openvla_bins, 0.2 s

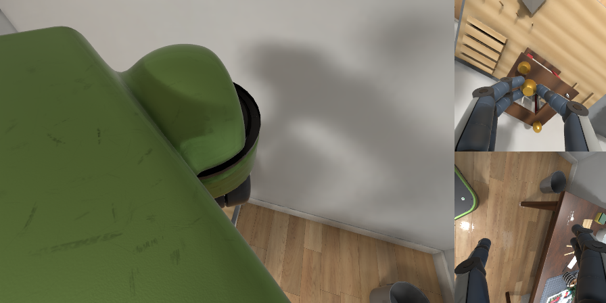R 406 717 579, 43 51 75, 90 -28 -33, 126, tips 0 -75 146, 12 74 147, -12 74 147. L -211 -107 992, 5 57 82, -99 15 -5, 16, tips 0 16 145, 12 -17 146, -12 -16 146. Base. Head 68 55. Camera 998, 0 -58 -82

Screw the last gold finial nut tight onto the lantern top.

128 128 128 128 128 128 255 128 128 128 128 128 128 128 128 128 99 123 134 128 103 93 2 128 128 128 128 128 128 128 128 128 128 128 128 128 128
